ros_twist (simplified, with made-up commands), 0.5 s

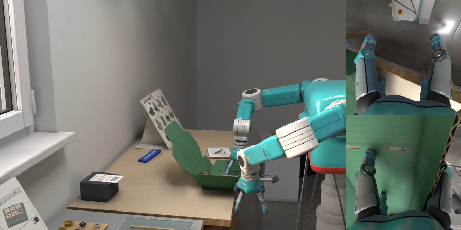R 400 -31 760, 5 1 -100, -72 69 -3, 126, tips 0 -73 123, 73 0 123, 0 73 123, -73 0 124. L 337 245 766, -1 -42 -91, -77 58 -26, 126, tips 0 73 123, 73 0 123, 0 -73 123, -73 0 123. Base. Camera 280 1746 1410, 22 -95 -21, -98 -22 -1

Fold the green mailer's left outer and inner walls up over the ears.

right_twist: {linear: {x: 0.000, y: 0.000, z: 0.000}, angular: {x: 0.00, y: 0.00, z: 0.00}}
right_gripper: {position: 0.118}
right_thumb: {thumb_x: 0.000, thumb_y: 0.000, thumb_z: 0.000}
right_index: {index_x: 0.000, index_y: 0.000, index_z: 0.000}
right_middle: {middle_x: 0.000, middle_y: 0.000, middle_z: 0.000}
right_ring: {ring_x: 0.000, ring_y: 0.000, ring_z: -0.002}
left_twist: {linear: {x: 0.070, y: 0.005, z: 0.063}, angular: {x: 0.44, y: -0.32, z: -1.04}}
left_gripper: {position: 0.126}
left_thumb: {thumb_x: 0.000, thumb_y: 0.000, thumb_z: 0.000}
left_index: {index_x: 0.000, index_y: 0.000, index_z: 0.000}
left_middle: {middle_x: 0.000, middle_y: 0.000, middle_z: 0.000}
left_ring: {ring_x: 0.000, ring_y: 0.000, ring_z: 0.000}
cmd_vel: {linear: {x: 0.000, y: 0.000}, angular: {z: 0.000}}
